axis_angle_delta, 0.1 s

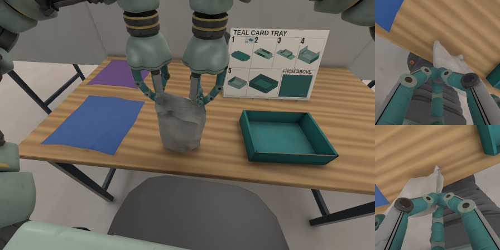R 404 20 1036, 0 0 -100, -80 -59 0, 0, tips 0 -6 146, 3 3 147, -10 7 146. L 400 139 1035, 0 0 -100, 89 -46 0, 1, tips 0 6 147, 4 -2 146, -11 -7 146. Base. Head 9 49. Camera 102 13 1278, 65 10 -75, 15 -99 0

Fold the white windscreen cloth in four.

right position: -0.2 0.0 0.3; rotation: -0.16 0.99 -0.05 0.1; gripper: 1.7; thumb: 0.0 1.8 -1.1; index: -2.4 -1.5 -2.0; middle: 2.2 -1.3 -1.5
left position: -0.2 0.0 0.4; rotation: 0.26 0.96 -0.02 0.2; gripper: 1.7; thumb: 0.0 -2.0 -1.2; index: -2.4 1.4 -2.0; middle: 2.3 1.4 -1.6
base: 0.0 0.0 0.0
head: 0.2 0.0
